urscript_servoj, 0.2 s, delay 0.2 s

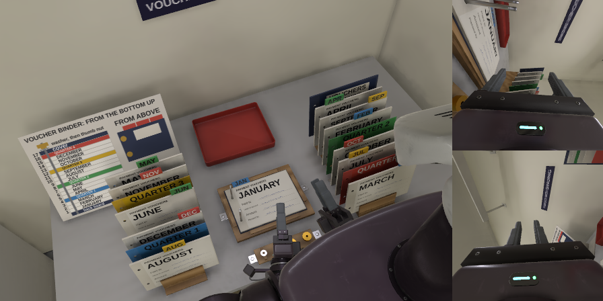R joints -12 25 -61 91 72 48 -70, 370 -94 239, 79 19 58, 60 -8 -79, 25. L joints -19 19 -55 92 41 26 -77, 377 0 128, 93 -35 8, -6 5 100, 91. Torso joints 830. Base. Camera 6 198 1034, 56 -12 -82, -33 -94 -9
servoj([-0.2120, 0.4412, -1.0611, 1.5833, 1.2638, 0.8397, -1.2194]) # right
rq_move(196) # right
servoj([-0.3258, 0.3399, -0.9665, 1.6097, 0.7217, 0.4594, -1.3360]) # left
rq_move(43) # left
set_torso([0.830])
set_base([0.000, 0.000, 0.0000])

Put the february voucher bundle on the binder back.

servoj([-0.3957, 0.2457, -0.8244, 1.5129, 1.2581, 0.9852, -1.0442]) # right
servoj([-0.1229, 0.6777, -1.0333, 1.7658, 0.5090, 0.4331, -1.4887]) # left
rq_move(172) # left
set_base([0.000, 0.000, -0.0002])
